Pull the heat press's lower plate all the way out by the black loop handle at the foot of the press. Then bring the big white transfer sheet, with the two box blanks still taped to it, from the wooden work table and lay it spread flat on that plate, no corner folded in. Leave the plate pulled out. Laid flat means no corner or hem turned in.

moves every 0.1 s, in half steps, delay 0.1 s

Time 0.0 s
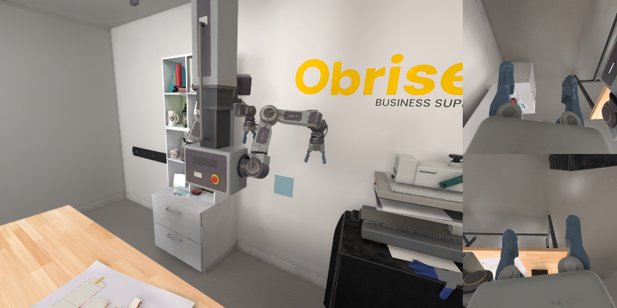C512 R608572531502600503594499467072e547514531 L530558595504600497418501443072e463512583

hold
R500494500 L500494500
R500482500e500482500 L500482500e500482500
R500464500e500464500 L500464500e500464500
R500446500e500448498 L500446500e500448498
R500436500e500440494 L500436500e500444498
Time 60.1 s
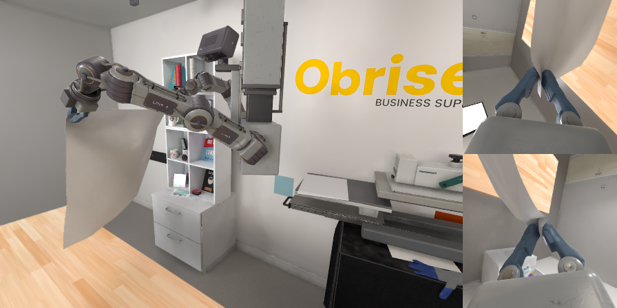C512 R417511534423564490436423500001e497481582 L386511418435564541557577471001e475506422

B498500491
B498501491
B499501491
B499500492
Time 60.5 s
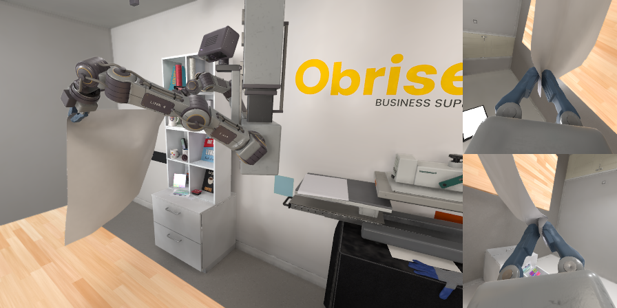C512 R418511537423564492436423501001e500481582 L384511422436564543556577469001e473506423

B499500492
B499501492
B499501492
B499500493
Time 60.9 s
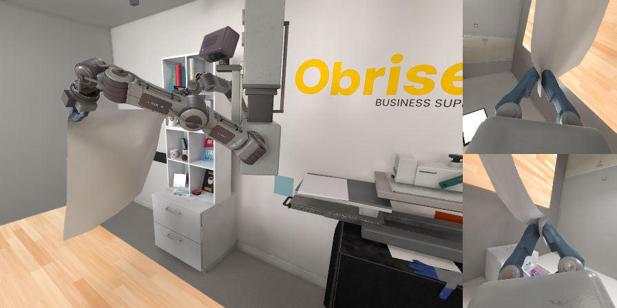C512 R419511540423564494436423503001e502481583 L382511426437564544556577468001e471506424

B499500493
B499501493
B499501494
B499500495
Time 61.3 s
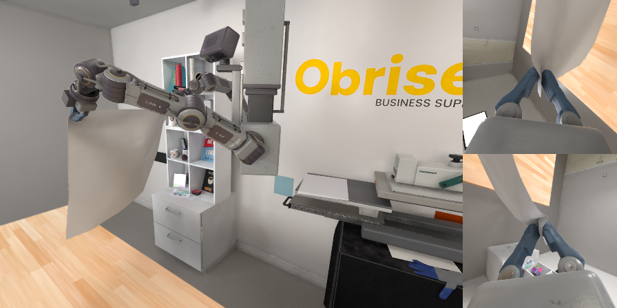C512 R420511542423564496436423504001e504481583 L381511429438564546555577467001e470506425

B499500495
B499500495
B500500496
B500500497
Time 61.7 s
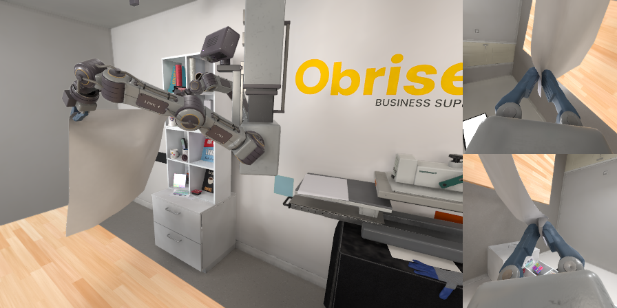C512 R421511543423564497436423505001e506481583 L380511431439564547554577466001e469506426

B500500497
hold
hold
B500500499
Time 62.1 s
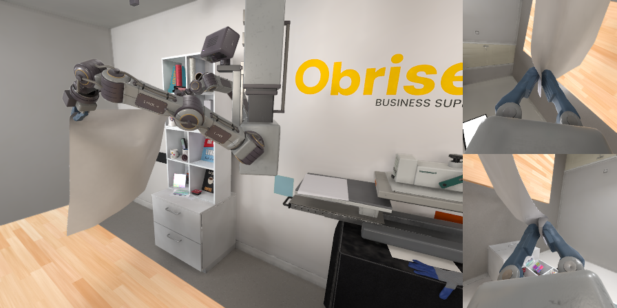C512 R421511544423564498436423506001e506481584 L379511432439564547554577466001e468506427

hold
hold
B499501499
B499501498
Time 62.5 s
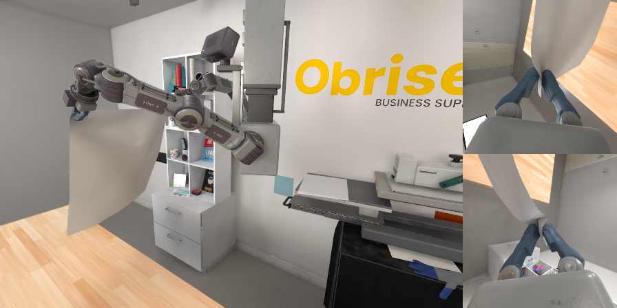C512 R422511544423564498436423506001e506481584 L379511432439564547554577465001e468506427

B500500497
B500500497
B499500496
B499500496
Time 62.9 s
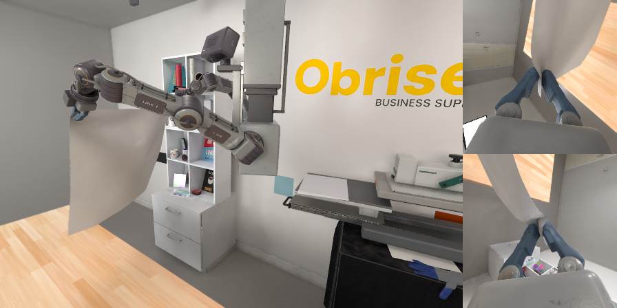C512 R422511545423564499437423507001e507481584 L379511434440564548554577465001e468506427

B499500495
B500500495
B499501494
B499501494
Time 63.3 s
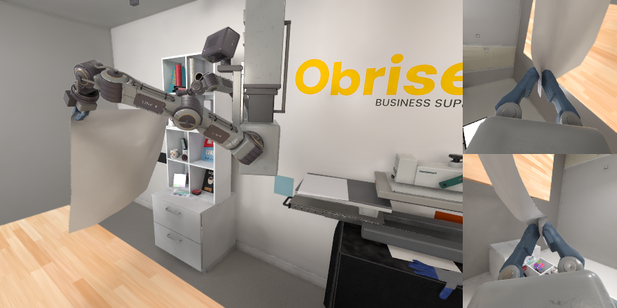C512 R423511547423564500437423508001e509481584 L378511436441564549553577464001e467506428

B499500493
B499500493
B499500492
B499501492
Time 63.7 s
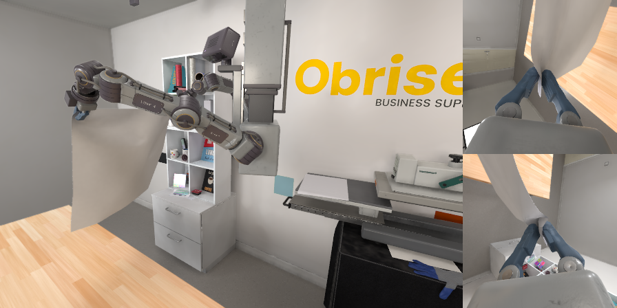C512 R424511549423564501437423509001e510481584 L377511439441564550553577463001e466506429

B499501492
B499501492
B499500491
B499500491
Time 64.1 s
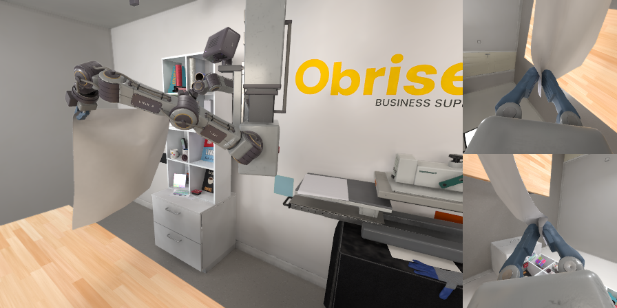C512 R426511551423564503437423511001e513481584 L376511442443564551551577462001e464506430

B498500491
B498501491
B499501491
B499501491
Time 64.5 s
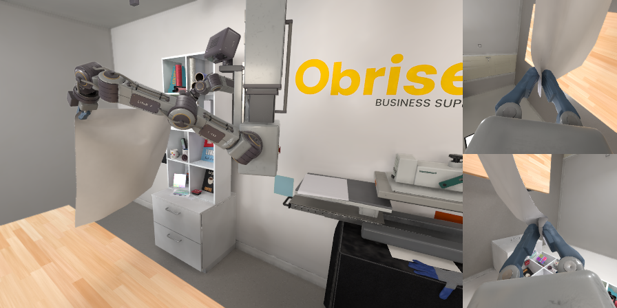C512 R427511554423564505437423512001e515481585 L375511446444564553551577461001e462506432

B499500491
B499500491
B499500492
B499501492
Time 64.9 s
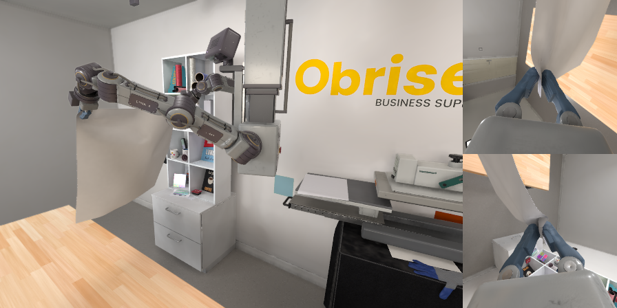C512 R429511557423564508438423514001e518481585 L373511451446564554549577459001e461506434

B499501492
B499501492
B499500493
B499500493
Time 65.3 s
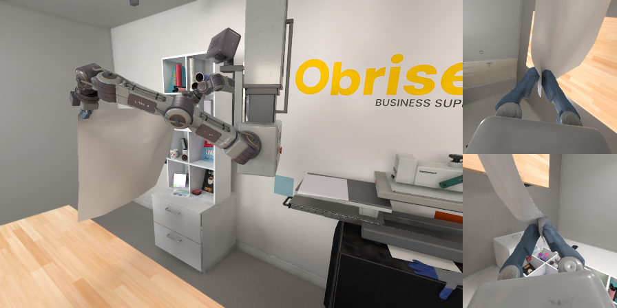C512 R431511559423564509438423515001e520481585 L372511454447564556548577458001e459506435

B499500493
B499501494
B499501495
B499500495
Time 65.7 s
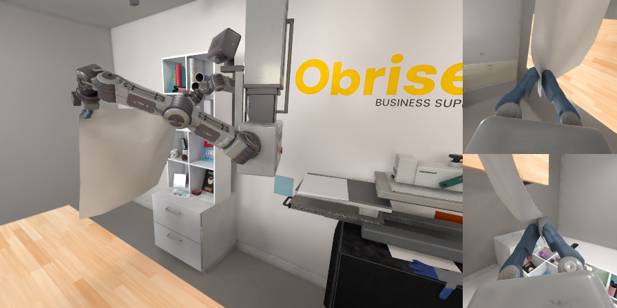C512 R432511560424564511438423516001e522481585 L372511457448564557548577457001e458506437

B499500495
B499500496
B500500497
B500500497
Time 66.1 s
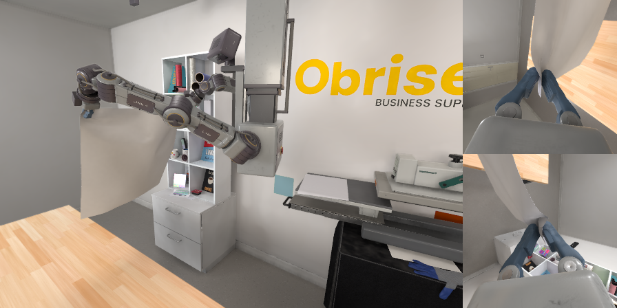C512 R433511561424564512439423517001e523481585 L371511459449564557547577456001e458506437

hold
hold
B500500499
B499500497
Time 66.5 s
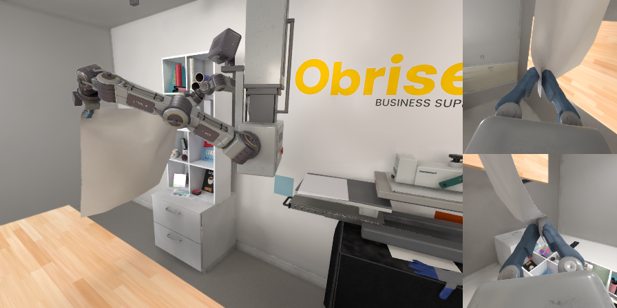C512 R433511562424564512439423518001e524481585 L371511460449564558547577456001e457506438

B499501491
B498501487
B499501491
hold
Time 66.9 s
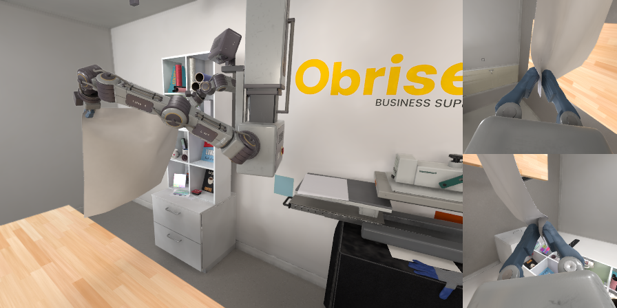C512 R435511564424564514439423519001e526481585 L370511463450564559546577455001e456506439

B500500499
hold
B500500498
B499500497
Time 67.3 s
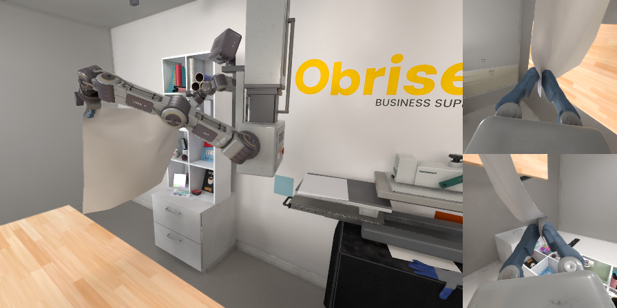C512 R435511565424564515439423520001e527481585 L370511464451564559545577455001e456506440

B499500496
B499499495
B500499495
B499500494
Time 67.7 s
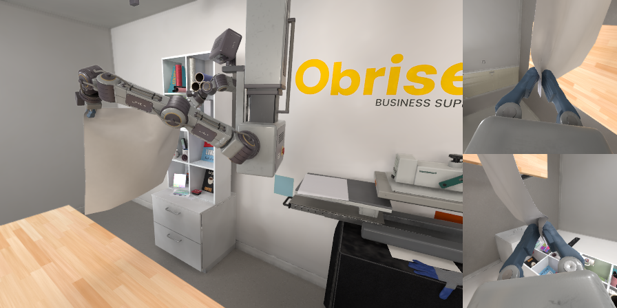C512 R436511566424564516439423520001e528481585 L370511466452564560545577454001e455506441

B499500494
B499500493
B499500493
B499500492
